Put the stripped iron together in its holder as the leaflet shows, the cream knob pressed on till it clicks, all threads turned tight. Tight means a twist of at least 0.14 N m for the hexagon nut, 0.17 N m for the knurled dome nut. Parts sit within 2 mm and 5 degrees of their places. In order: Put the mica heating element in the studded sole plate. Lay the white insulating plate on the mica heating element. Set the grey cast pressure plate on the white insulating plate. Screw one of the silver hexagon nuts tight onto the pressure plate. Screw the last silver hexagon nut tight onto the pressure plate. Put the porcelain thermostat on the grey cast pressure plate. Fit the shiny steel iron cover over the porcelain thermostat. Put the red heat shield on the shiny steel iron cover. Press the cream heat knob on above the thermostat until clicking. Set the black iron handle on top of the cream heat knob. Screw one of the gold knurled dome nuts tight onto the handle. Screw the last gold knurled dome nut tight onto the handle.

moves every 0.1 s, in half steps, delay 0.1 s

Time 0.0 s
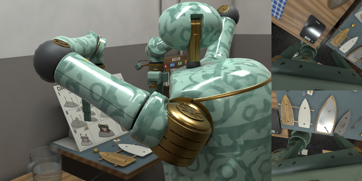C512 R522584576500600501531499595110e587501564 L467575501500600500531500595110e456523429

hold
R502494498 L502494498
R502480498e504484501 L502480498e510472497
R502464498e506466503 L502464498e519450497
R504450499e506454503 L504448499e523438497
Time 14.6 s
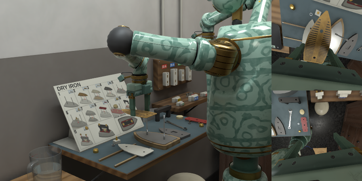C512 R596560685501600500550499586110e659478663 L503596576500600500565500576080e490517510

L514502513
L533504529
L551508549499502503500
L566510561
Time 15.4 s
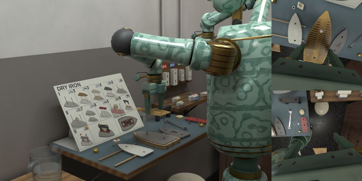C512 R596560686501600500550499586110e659478663 L520599592498600499566502575080e491520530

L509508508
hold
hold
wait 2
L500504500
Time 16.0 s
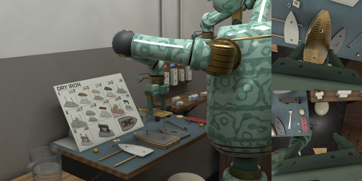C512 R596560685501600500550499586110e659478663 L522601594499600500566501575080e492521533

L500510500502498499500
L500518500
L499524498
L501538497
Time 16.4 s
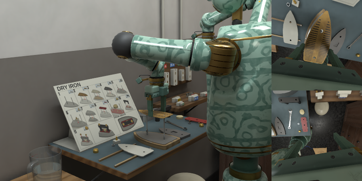C512 R596560686501600500550499586110e659478663 L521603594499600500565500576080e492523533

L502552499
L500558500
L500556500
L502548499
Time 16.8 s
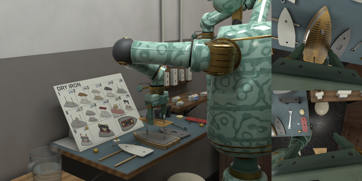C512 R596560686501600500550499586110e659478663 L521613594499600500565501576080e492529535

L502536499
L500520500
hold
hold
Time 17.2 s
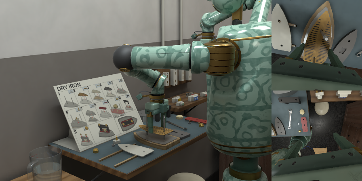C512 R596560685501600500550499586110e659478663 L521621594499600500565500576080e492534536

hold
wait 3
L500504500
L499508498
L501510497
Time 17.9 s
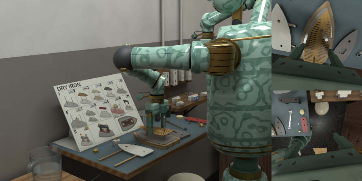C512 R596560685501600500550499586110e659478663 L521621594499600500565500576080e492534536

L502510499
L500510500
L500512500
L502512499
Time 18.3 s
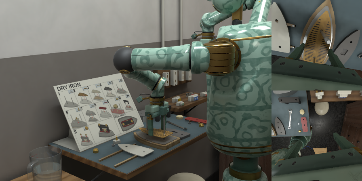C512 R596560685501600500550499586110e659478663 L521624594499600500565500576080e492536537

L502510499
L500510500501500502500
L500510500
L500510500
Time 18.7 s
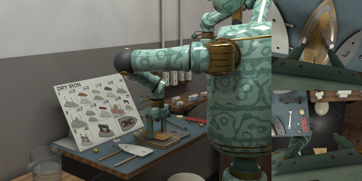C512 R596560685501600500550499586110e659478663 L521626594499600500565501576080e492537537

L500510500
L500512500
hold
hold
